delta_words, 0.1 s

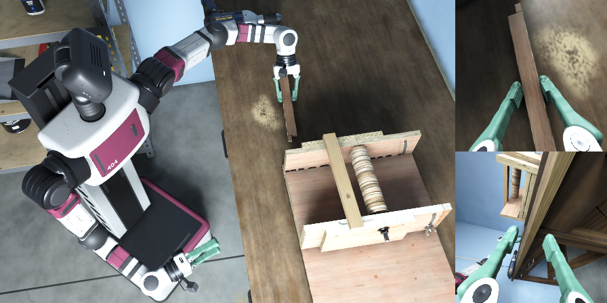R -112 1402 491, 86 0 52, 0 100 0, 46. L 140 1385 1030, 4 84 -54, -100 1 -6, 31. Camera 1407, -4 86 51, 100 5 0

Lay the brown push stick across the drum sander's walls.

R right 0 L left 26 up 2 near 39 tipnear 1 cw 5 close 9
